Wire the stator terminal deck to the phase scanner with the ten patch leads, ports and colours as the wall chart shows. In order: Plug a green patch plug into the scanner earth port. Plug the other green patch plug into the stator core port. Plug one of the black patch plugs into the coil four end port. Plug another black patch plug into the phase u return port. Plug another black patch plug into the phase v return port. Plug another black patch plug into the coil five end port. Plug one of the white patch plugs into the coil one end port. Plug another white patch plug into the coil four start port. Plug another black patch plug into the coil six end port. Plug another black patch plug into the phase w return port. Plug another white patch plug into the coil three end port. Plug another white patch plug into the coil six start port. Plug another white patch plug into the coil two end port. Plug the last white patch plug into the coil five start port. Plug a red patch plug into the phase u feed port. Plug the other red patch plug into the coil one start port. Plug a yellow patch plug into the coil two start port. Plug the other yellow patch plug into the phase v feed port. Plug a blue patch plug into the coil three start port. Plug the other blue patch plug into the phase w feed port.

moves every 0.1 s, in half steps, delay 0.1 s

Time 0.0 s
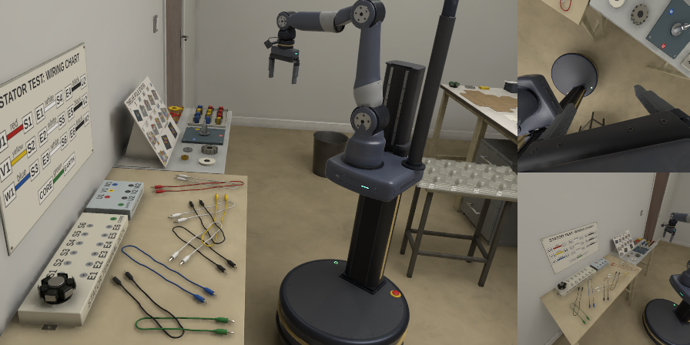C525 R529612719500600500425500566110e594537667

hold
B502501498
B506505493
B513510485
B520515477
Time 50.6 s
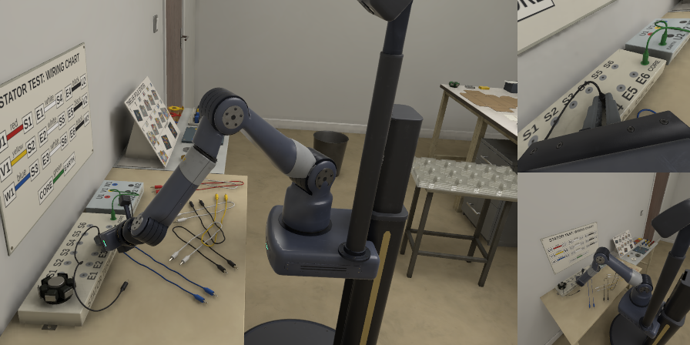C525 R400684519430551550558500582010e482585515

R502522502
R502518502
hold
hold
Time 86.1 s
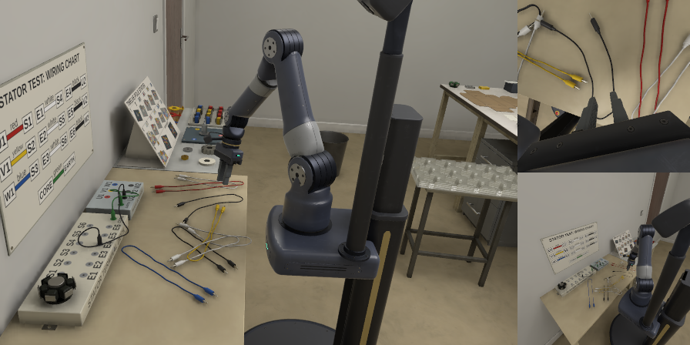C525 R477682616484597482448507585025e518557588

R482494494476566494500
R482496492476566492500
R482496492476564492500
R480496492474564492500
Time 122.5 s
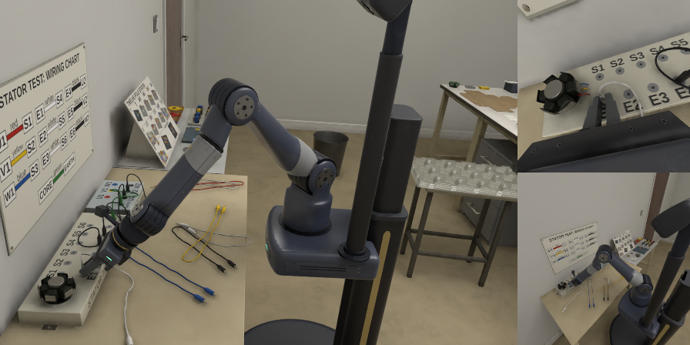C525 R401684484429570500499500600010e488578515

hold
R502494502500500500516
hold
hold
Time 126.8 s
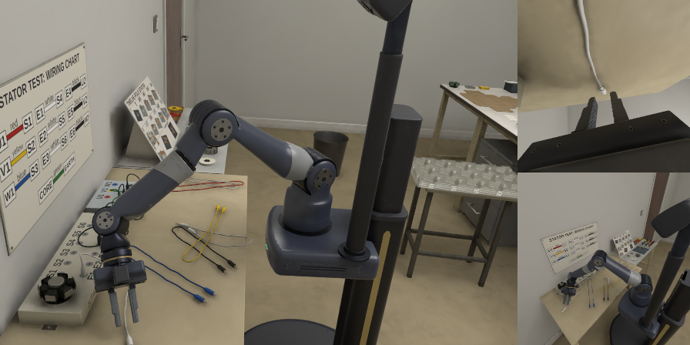C525 R438690445529571435591500541026e476593515

R510528482500502502500
R506522494
R504510500
R502506500500500500474
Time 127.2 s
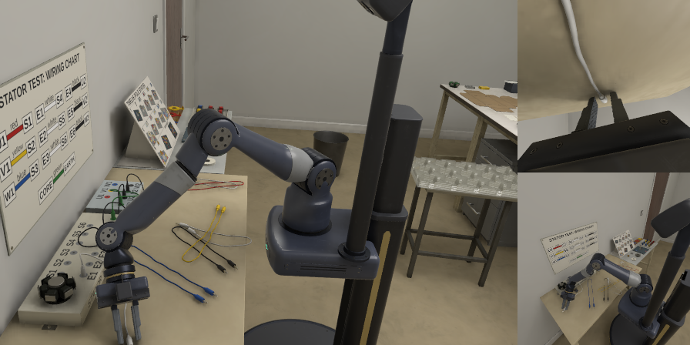C525 R440696440528571435592500540026e476596511

hold
hold
hold
hold
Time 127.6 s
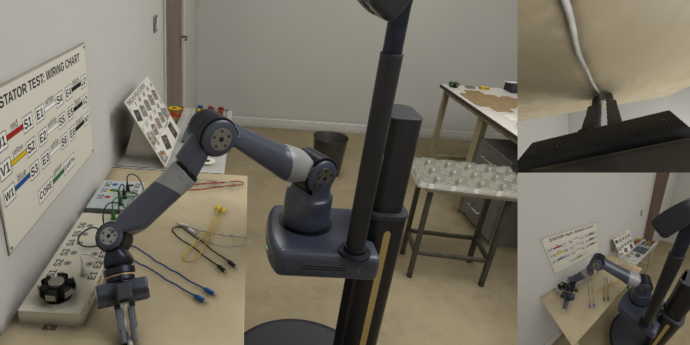C525 R440696440528571435592500540012e476597511

hold
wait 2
R500490506
R498474514
R490450530502502506500
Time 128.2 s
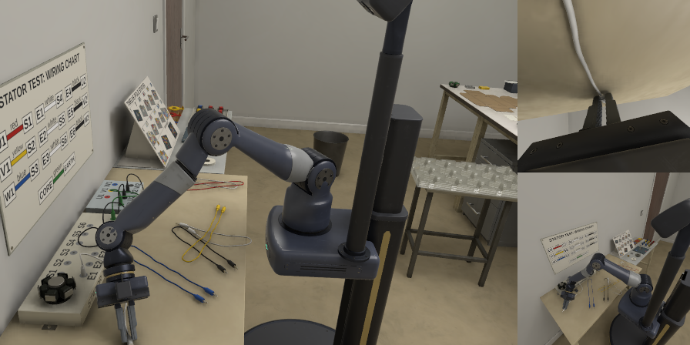C525 R440695440528571435592500540010e476596511

R483436548506502512500
R475434568518496526500
R471442586532490538500
R469450592539486546500
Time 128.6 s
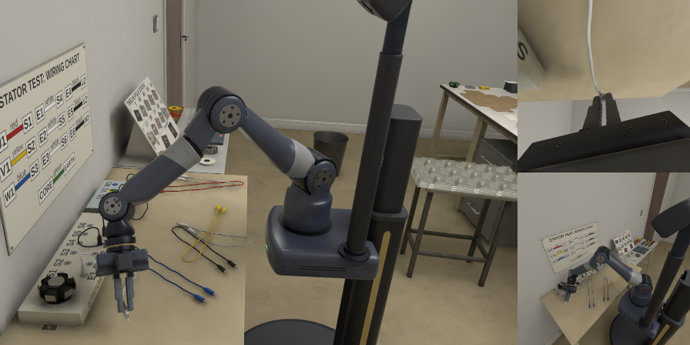C525 R436684450520577440591508540010e481584518

R467456594543482552500
R465460598547478555500
R463460602547478553500
R461460606547476553500
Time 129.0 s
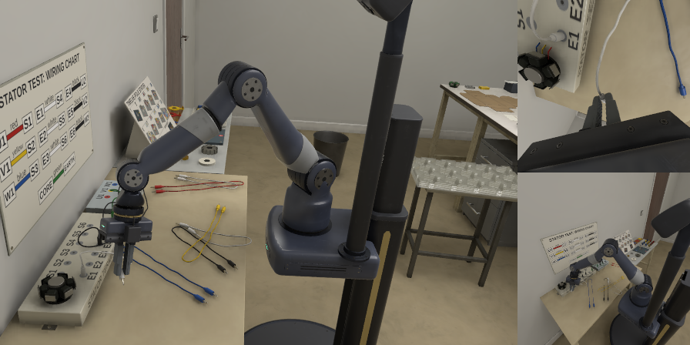C525 R427673473489595471576527559010e492569524

R457462608547474551500
R453462605545470549500
R447466603543470546500
R439472597544468542500
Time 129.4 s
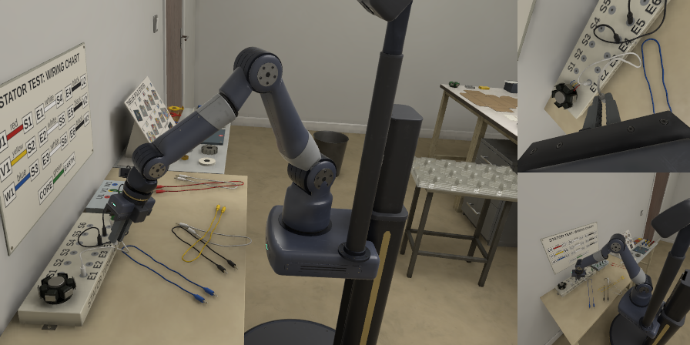C525 R419666493461592495554527579010e501561529

R429482589542468536500
R419500573538468530500
R411520557534468524500
R416538541526478516500
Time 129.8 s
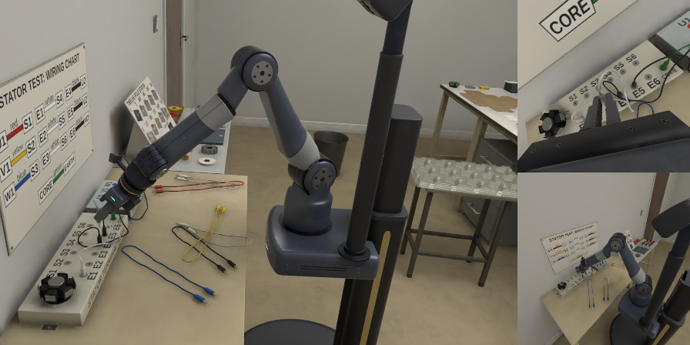C525 R401663513435575508523510597010e498562533

R428552531516488508500
R452556519508494504500
R478550508
R492536504502500500500
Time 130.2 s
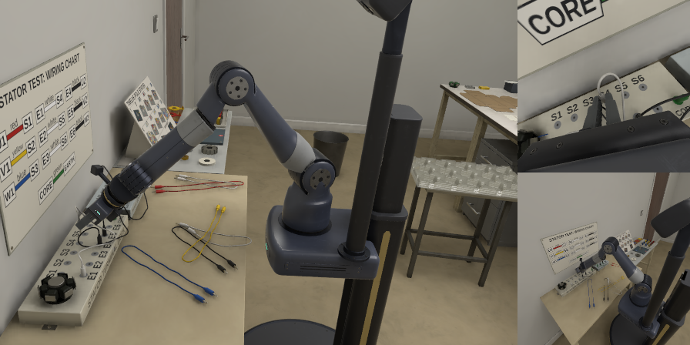C525 R387674518430571510515500599010e485571533

R496522502
R498512502
hold
R502500502
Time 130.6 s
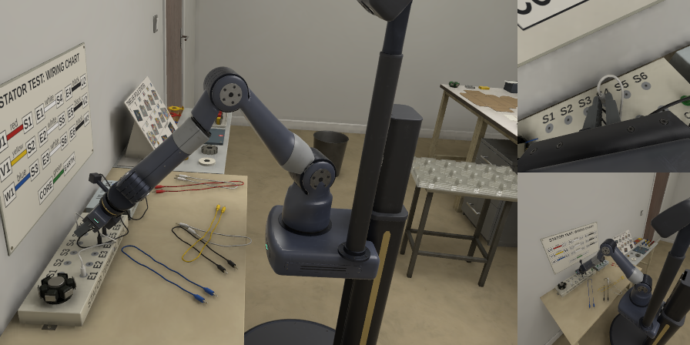C525 R386679519430571511515500599010e482575532

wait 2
R502504502
R502508502
R502510500
R502510500
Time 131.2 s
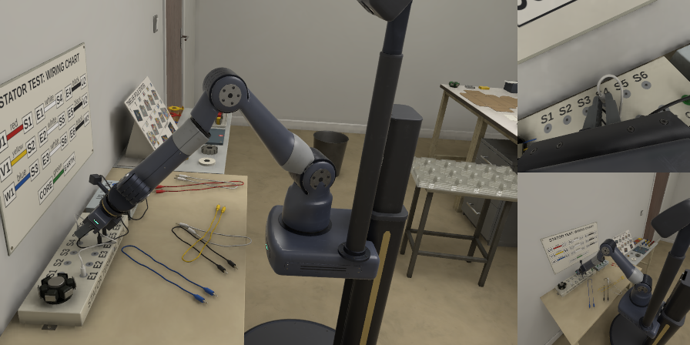C525 R386680519430571511515500599010e481576532

R502510502
R502510502
R502508502
hold
